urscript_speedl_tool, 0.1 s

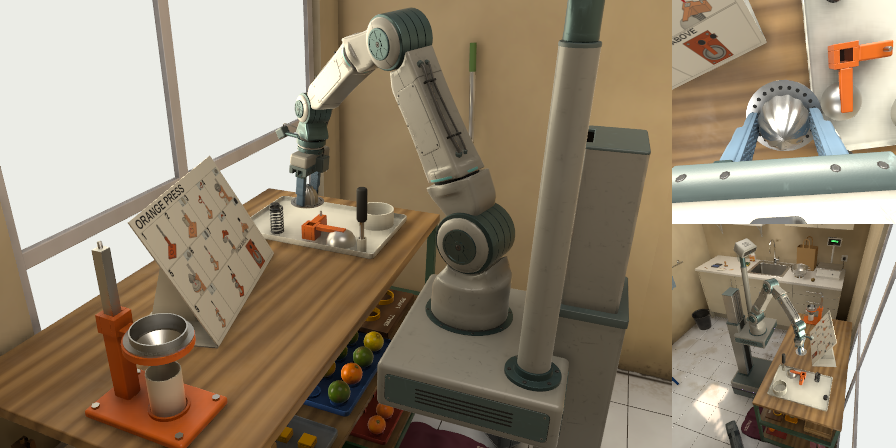R -78 530 1385, -10 99 5, 48 0 88, 53. Base. Camera 702, -1 40 92, 100 1 0

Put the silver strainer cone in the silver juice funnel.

speedl(in_tool([-0.030, -0.231, -0.039, 0.00, 0.01, -0.24]), a=5)
rq_move(157)
set_base([0.000, 0.000, 0.00])
